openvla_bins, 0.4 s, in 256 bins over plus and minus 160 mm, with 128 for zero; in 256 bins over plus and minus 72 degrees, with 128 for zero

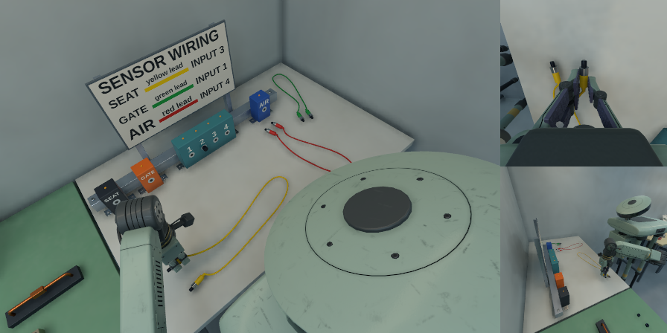R -186 240 732, 8 60 79, -68 -55 49, 14. Base. Camera 771, -9 -60 -79

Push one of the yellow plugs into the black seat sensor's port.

71 92 143 134 171 183 1 128 128 128
